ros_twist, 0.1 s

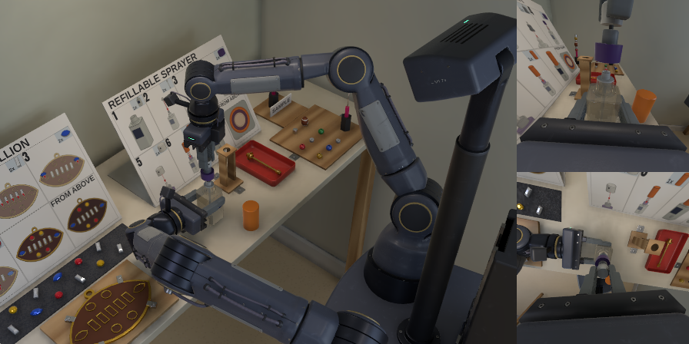R 548 -115 196, 0 0 -100, 4 -100 0, 22. L 546 -122 70, -22 -97 -14, -97 22 0, 49. Base. Camera -91 856 1214, 34 -66 -67, -89 -46 0

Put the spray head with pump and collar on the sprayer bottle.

right_twist: {linear: {x: -0.007, y: -0.011, z: -0.067}, angular: {x: 0.00, y: 0.00, z: 0.00}}
right_gripper: {position: 0.000}
left_twist: {linear: {x: 0.000, y: 0.000, z: 0.000}, angular: {x: 0.00, y: 0.00, z: 0.00}}
left_gripper: {position: 0.040}
cmd_vel: {linear: {x: 0.000, y: 0.000}, angular: {z: 0.00}}
